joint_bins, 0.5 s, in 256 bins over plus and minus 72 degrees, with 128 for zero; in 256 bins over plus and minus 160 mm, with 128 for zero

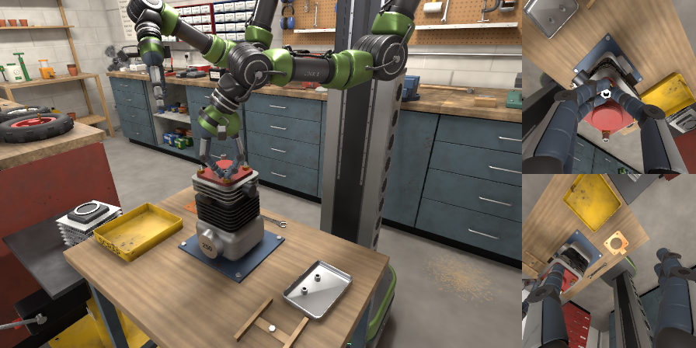R joints 23 15 107 41 -106 121, 536 -335 385, 0 0 -100, -59 -81 0, 126, tips 0 -75 146, 12 74 147, -12 74 147. L joints -26 20 77 15 -61 157, 589 -58 257, 0 1 -100, 68 -73 -1, 0, tips 0 9 145, 12 -7 146, -12 -9 146. Torso joints 829. Base. Camera 1027 395 549, -70 -56 -44, -61 79 -4

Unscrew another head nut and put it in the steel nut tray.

128 128 128 128 128 128 255 128 128 128 128 128 128 128 128 128 128 128 128 126 129 131 0 128 128 128 128 128 128 128 128 128 128 128 128 128
